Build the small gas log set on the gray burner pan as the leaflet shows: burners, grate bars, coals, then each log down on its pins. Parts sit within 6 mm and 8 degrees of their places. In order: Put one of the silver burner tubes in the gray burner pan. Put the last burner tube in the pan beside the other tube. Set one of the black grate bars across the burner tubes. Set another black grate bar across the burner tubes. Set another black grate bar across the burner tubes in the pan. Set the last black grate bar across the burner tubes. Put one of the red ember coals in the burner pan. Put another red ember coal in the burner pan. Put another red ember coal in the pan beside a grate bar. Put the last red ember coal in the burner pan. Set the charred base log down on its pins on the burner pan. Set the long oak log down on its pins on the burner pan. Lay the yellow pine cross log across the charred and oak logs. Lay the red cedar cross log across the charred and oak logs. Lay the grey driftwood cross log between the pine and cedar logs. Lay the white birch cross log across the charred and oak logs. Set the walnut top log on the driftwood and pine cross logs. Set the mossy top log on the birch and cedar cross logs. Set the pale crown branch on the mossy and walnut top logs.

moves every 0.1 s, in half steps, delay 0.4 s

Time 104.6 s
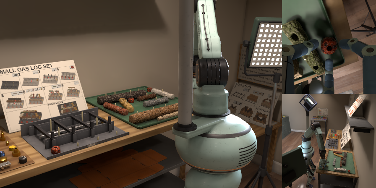C517 R581648702506599511597497477045t500470646i526515646m474515647e573511652

Rt500505500i495497500m505497500
Rt500512500i490494500m510494500
Ri490494500m510494500
Rt500501499i498498499m502498499
Rt500502498i494496497m506496497
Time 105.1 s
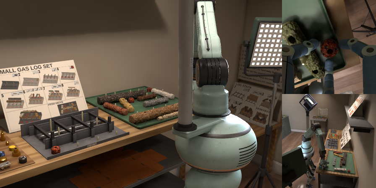C517 R581651702506599511597496477045t500469646i526515646m474515647e572513654

Rt500506496i490494494m510494494
R500498500t500508497i489494495
R500484500
R498466496500498500500
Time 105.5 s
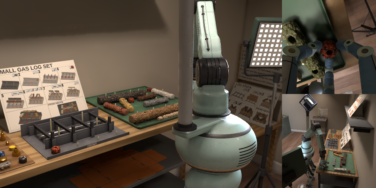C517 R581651702506599511597496477031t500477647i521512648m480512648e572513653

R495450485500490500500
R487438467499478499500
R470438435494456495500
R452444410491434492500
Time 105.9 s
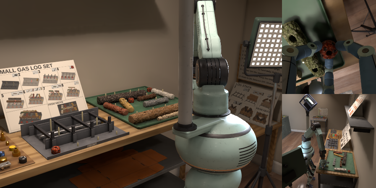C517 R581650702506599511597496477029t500477646i520511646m480511646e572512653

R438456401491424492500
R430464399490418493500
R424472402490416493500
R422478405488418495500
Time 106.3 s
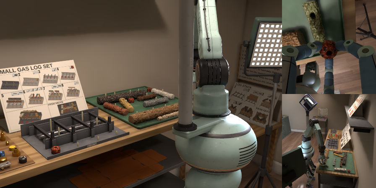C517 R576636692506599511600493502029t500477646i520511646m480511646e571502641

R419482408488420495500
R416482408488418495500
R413486408488418495500
R413488411487418496500
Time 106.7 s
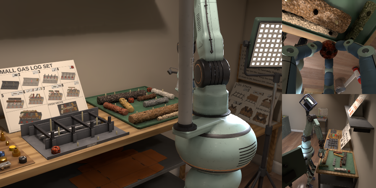C517 R561629670507599509580489559029t500477646i520511646m480511646e565493622

R409490412489416498500
R411492414487418499500
R408494411487416499500
R408496417487420499500
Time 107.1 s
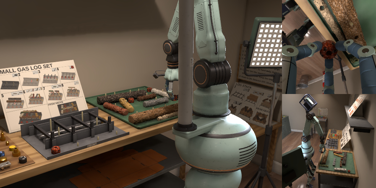C517 R543625650508600506532492595029t500477646i520511646m480511646e562489609

R404496416487418499500
R405498414486416501500
R407500415487418502500
R402502417487418502500
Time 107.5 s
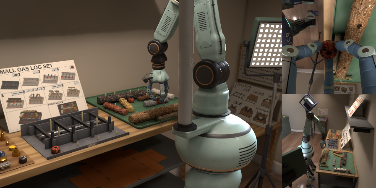C517 R523623632508600503471500596029t500477646i520511646m480511646e559488603

R401504419487420502500
R400506417487418502500
R398510419486416504500
R398512421486418504500i490496496m509494496
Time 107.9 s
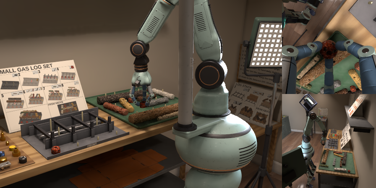C517 R503622614508600500421506561029t500477646i520511646m480511646e550490600

R396514422487420505500
R394518423487420505500
R393522427487420505500
R389528432489420506500
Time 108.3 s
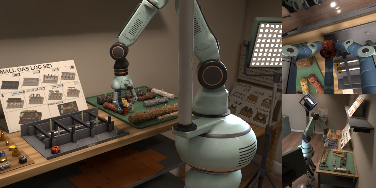C517 R482624596509600497400509503029t500477646i520511646m480511646e535495597

R391536439489426506500
R398546448489434506500
R423554466492452506500
R450558481495472506500
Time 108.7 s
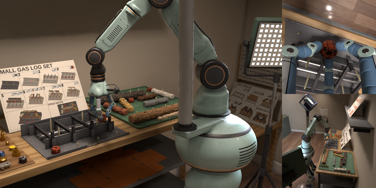C517 R459627580509599494417505445029t500477646i519512646m480511646e519505590

R474550493497486503500
R491536498
R497520500
R500506500
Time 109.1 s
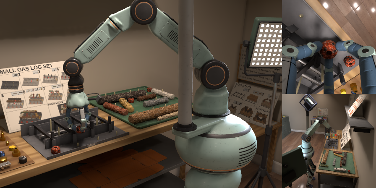C517 R440637570509599492447498415029t500477646i519512646m480511646e503520585

R500500500499500501500i491494496
hold
hold
R500504500
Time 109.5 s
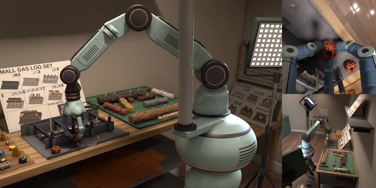C517 R438644570509599491450497413029t500477646i519512646m480511646e498526584

R500510497501502499500
R500516497
R499520499
R500524500
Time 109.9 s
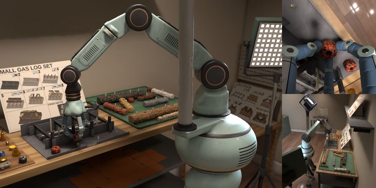C517 R438644570509599491450496413029t500477646i519511646m480511646e498526584

R500522500
R500516500
R500512500
R500508500
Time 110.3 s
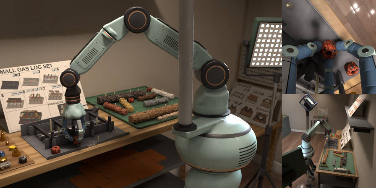C517 R438648569509599491450497414029t500477646i519511646m480511646e497528584

hold
hold
Rt500504499i495498498m505497498
R500500500t500500499i499500500m501500500
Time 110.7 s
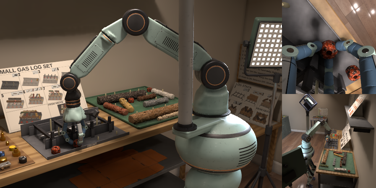C517 R438651569509599491449497414029t500477646i520511646m480511646e495530584

Rt500498500i502501500m498501500
Rt500496500i504502500m496502500
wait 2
Rt500498500i502501500m498501500
Ri502501500m498501500
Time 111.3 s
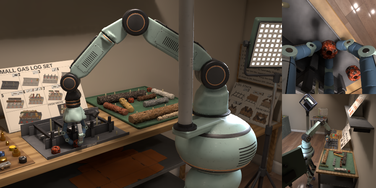C517 R438651569509599491449497414033t500475646i521512646m479512646e495530584

R500498500
R500496500t500499501i501501501
R500488500
R500474500m500501500
R500452500
R500428500
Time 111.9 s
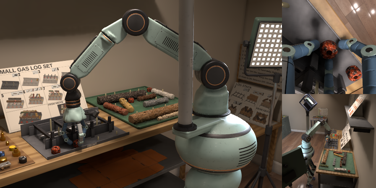C517 R438651569509599491449497414041t500472646i525514646m475514646e495530584

R502422504500502500500
R505434510501504499500
R511448532504514498500
R524464563506530500500
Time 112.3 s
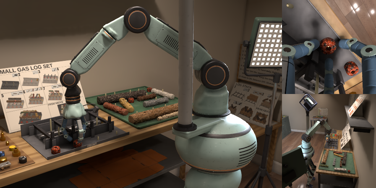C517 R438645569509599491449497414043t500471647i526515647m475515646e498527584

R536476592508542500500
R544482610510552498500
R547486618511556499500
R547490621513558501500
